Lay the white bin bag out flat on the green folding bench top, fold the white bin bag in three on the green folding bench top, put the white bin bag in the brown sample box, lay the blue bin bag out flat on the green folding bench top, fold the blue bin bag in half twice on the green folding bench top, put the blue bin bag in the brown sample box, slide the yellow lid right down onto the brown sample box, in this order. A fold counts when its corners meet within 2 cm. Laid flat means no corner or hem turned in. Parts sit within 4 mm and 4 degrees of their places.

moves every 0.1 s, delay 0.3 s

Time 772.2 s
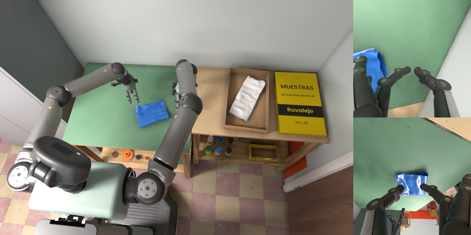C565 R482808427461591488529500404034t500473645i523602629m500525647r477602629e504712360 L417804447500594533492467594012t500516644i523403634m500486646r477404634e359716383

R477508481 L463494460496506492500
R477507482 L464493461496506492500
R477507482499500500500 L464493461496506492500t500499500
R476507481 L463494461496506492500m500501500e441510471
R477507482499500500500 L463494462497506492500e447510467
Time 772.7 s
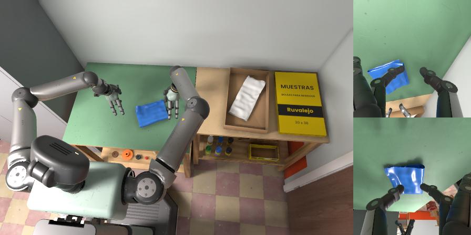C565 R470812418462592487529499404034t500473645i523602629m500525647r477602629e511713356 L399801427516595527498473596032t500526645i523398629m500476647r477397629e322715379

R477508482 L463494461496506493500e448509464
R477507482 L464493462496506493500e454504459
R479508483 L467494465497505493500
R482505485499500500500 L470494468497505493500
R486505488 L478496475497504495500
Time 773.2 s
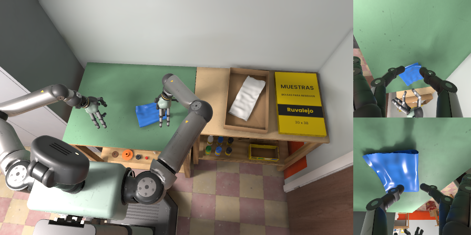C565 R458815409462591486529497404034t500473645i523602629m500525647r477602629e514716355 L382797407531593520504478598031t500525645i523398629m500477647r477398629e290719362

R491503492 L486498484498503497500
R496501496 L493499493
L498499497
hold
L501499499
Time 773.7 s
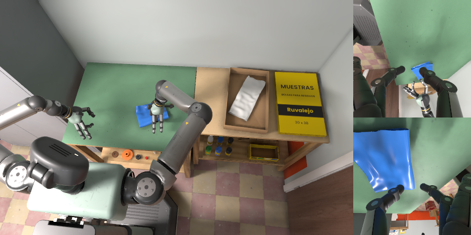C565 R448819401462591485529496404034t500473645i523602629m500525647r477602629e514719355 L366795389543589511510483598030t500525645i523398629m500477647r477398629e274721342

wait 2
R501500499
R502500500 L501499500
hold
R501499499
L501500499
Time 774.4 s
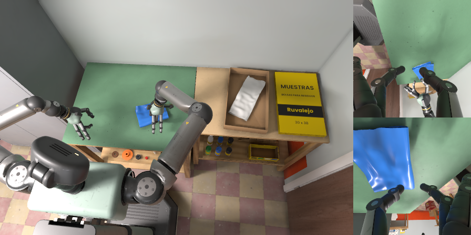C565 R448819401462591485529496405034t500473645i523602629m500525647r477602629e514719355 L366795389544589511511483598030t500525645i523398629m500477647r477398629e273721341

hold
R501500499
R501502499
R500506498
R500510499
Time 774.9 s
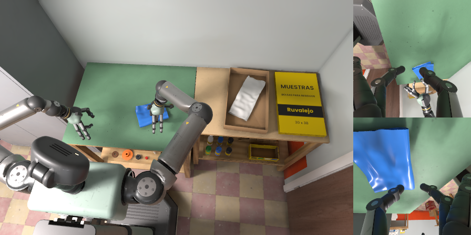C565 R448819401462591485529496405034t500473645i523602629m500525647r477602629e514719355 L366795389544589511511483598030t500525645i523398629m500477647r477398629e273721342

R500514499
R500517499
R501518499
R501516499
R501513499e495506503
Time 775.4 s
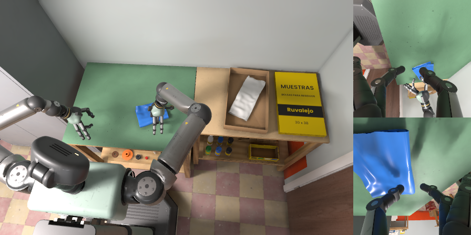C565 R448825401462591485529496405034t500473645i523602629m500525647r477602629e513722355 L366795389544589511511483598030t500525645i523398629m500477647r477398629e273721342

R500508499e495502502
R500504500t500503500m500497500
R500502500t500505500m500495500
R500501501t500505500m500495500
R500499502t500505500m500495500
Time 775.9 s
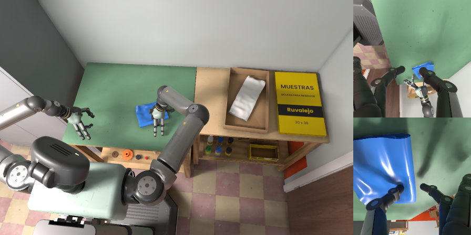C565 R448832401462591485530496405034t500473645i523602629m500525647r477602629e511726357 L366795389544589511511483598030t500525645i523398629m500477647r477398629e273721342

R499499501t500505500m500495500
R499499501t500505500m500495500
R500499502t500505500m500495500
R500499502t500505500m500495500
R500500502t500505500m500495500
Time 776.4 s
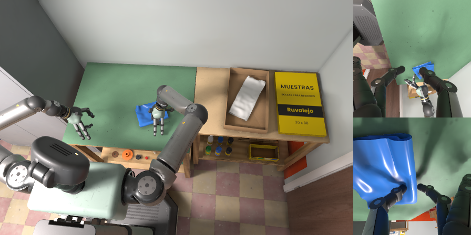C565 R448833402462591485530496405020t500480645i523602629m500518647r477602629e510726357 L366795389544589511511483598030t500525645i523398629m500477647r477398629e273721342

R499500502t500505500m500494500
R499500501t500505500m500494500
R499499501t500505500m500494500
R500499502t500505500m500494500
Rt500506500m500493499
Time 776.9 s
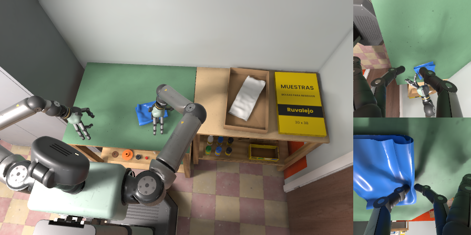C565 R447833404462591485530496405007t500487645i523602629m500511647r477602629e509727358 L366795389544589511511483598030t500525645i523398629m500477647r477398629e273721342

Rt500506500m500492499
R500500499t500507499
Rt500506497m500489495r500499501
Rt500511495i500497502m500482492r500497503
Rt500515493i500494505m500476488r500494505
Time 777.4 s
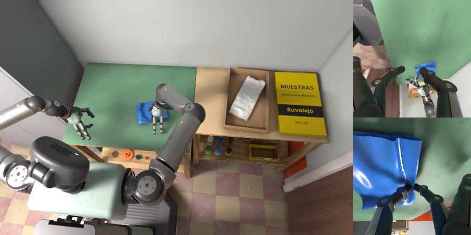C565 R447833405462591485529496405000t500490646i523602629m500508649r477602629e508727359 L366795389544589511511483598030t500525645i523398629m500477647r477398629e273721342

Ri500492507r500494505
Ri500494505r500494505
Ri500495503r500494505
Ri500496503r500493505
Rr500493504
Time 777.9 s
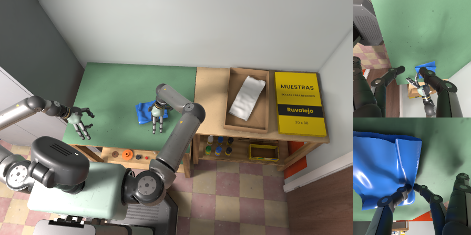C565 R447833405462591485529496405000t500491646i523595636m500508649r477598633e508727359 L366795389544589511511483598030t500525645i523398629m500477647r477398629e273721342

Rr500493504
Rr500493504
R501498499r500493504
R500496500i500499500r500493504
R500492501501500500500
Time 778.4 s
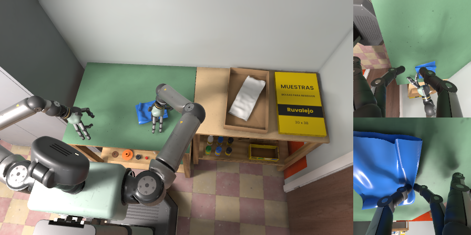C565 R447833405462591485529496405000t500491646i523589640m500508649r477588640e508727359 L366795389544589511511483598030t500525645i523398629m500477647r477398629e273721342

R500488502502500501500r500497501
R499484503502500501500i500496502
R498479505503500501500i500494503r500498500
R498477506503500501500i500494503
R498476508503500501500i500495503
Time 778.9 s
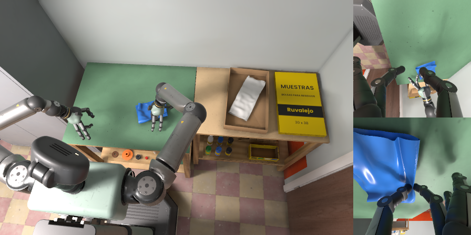C565 R447829406462591486529498404000t500491646i523588640m500507649r477579645e509725358 L366795389544589511511483598030t500525645i523398629m500477647r477398629e273721342

R497475509503500501500i500495502
R497476508503500501500
R498480507503500501500
R499486505
R499491503
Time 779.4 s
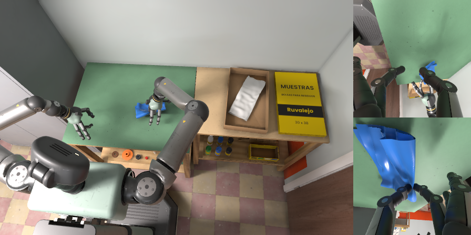C565 R445817411460591492529504404000t500491646i523579645m500507649r477577645e511719357 L366795389544589511511483598030t500525645i523398629m500477647r477398629e273721342

hold
R500499499501500500500
hold
hold
hold
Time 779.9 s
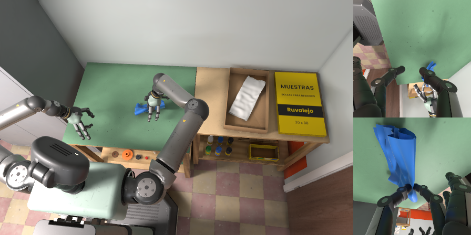C565 R444811413459591494529506405000t500491646i523578645m500507649r477577645e511716357 L366795389544589511511483598030t500525645i523398629m500477647r477398629e273721342

hold
hold
hold
hold
hold
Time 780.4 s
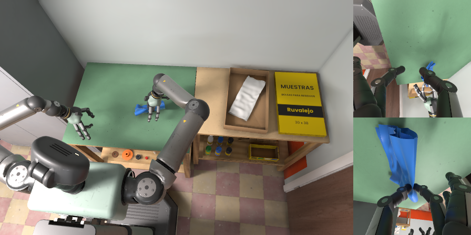C565 R444811413459591494529507405000t500491646i523578645m500507649r477577645e511716357 L366795389544589511511483598030t500525645i523398629m500477647r477398629e273721342

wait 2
R500495501
R499491504
R498484507501500501500
R497478510502500501500
R497472512502501500500
R496471512502502500500
R497469511502506501500
R498468508502509501500
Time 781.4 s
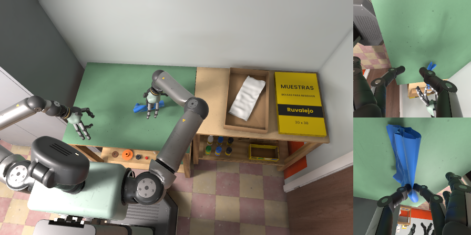C565 R443805417459591496529509405000t500491646i523578645m500507649r477577645e510713357 L366795389544589511511483598030t500525645i523398629m500477647r477398629e273721342

R499469505502511500500e506486494
R499473503502512500500
R499479502502510501500
R500487500501506501500
R501494499500503500500
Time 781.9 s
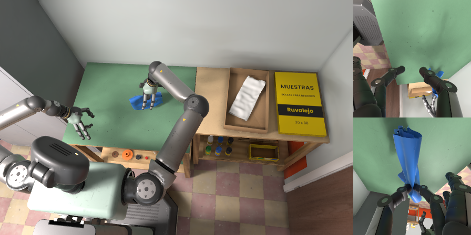C565 R441789423458591504517512402000t500491646i523578645m500508649r477577645e511706356 L366795389544589511511483598030t500525645i523398629m500477647r477398629e273721342

R500498499
hold
hold
hold
hold
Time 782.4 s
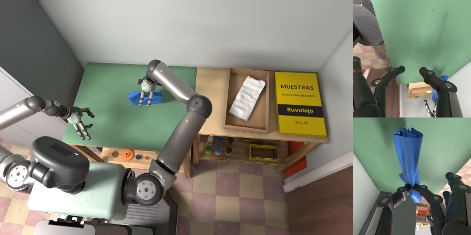C565 R441783424459591510506514401000t500491646i523578645m500508649r477577645e513704354 L366795389544589511511483598030t500525645i523398629m500477647r477398629e273721342

hold
hold
hold
hold
hold
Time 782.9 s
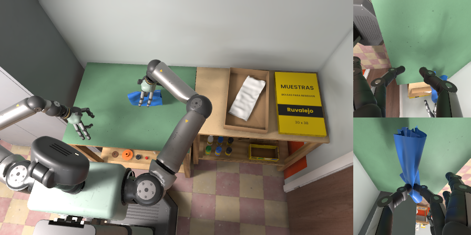C565 R441783424459591510506514401000t500491646i523578645m500508649r477577645e513704354 L366795389544589511511483598030t500525645i523398629m500477647r477398629e273721342

hold
hold
hold
hold
hold
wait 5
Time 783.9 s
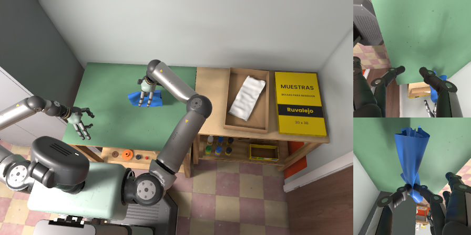C565 R441783424459591510506514401000t500491646i523578645m500508649r477577645e513704354 L366795389544589511511483598030t500525645i523398629m500477647r477398629e273721342

hold
hold
hold
hold
hold
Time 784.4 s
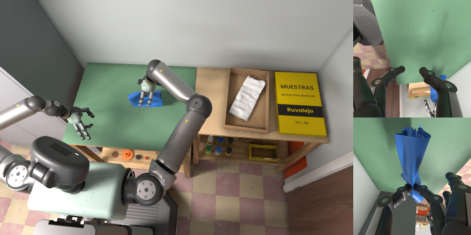C565 R441783424459591510506514401000t500491646i523578645m500508649r477577645e513704354 L366795389544589511511483598030t500525645i523398629m500477647r477398629e273721342

hold
hold
hold
hold
hold
hold
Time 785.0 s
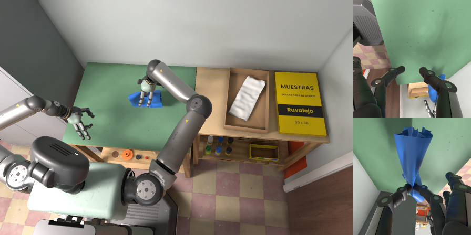C565 R441783424459591510506514401000t500491646i523578645m500508649r477577645e513704354 L366795389544589511511483598030t500525645i523398629m500477647r477398629e273721342

hold
hold
hold
hold
hold
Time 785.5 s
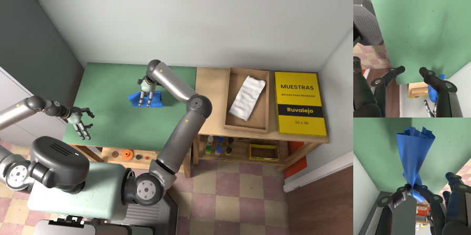C565 R441783424459591510506514401000t500491646i523578645m500508649r477577645e513704354 L366795389544589511511483598030t500525645i523398629m500477647r477398629e273721342

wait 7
R502498501501501500500
R505496504501502500500
R508493508501504500500
R511490511501506500500
R514488514501507500500
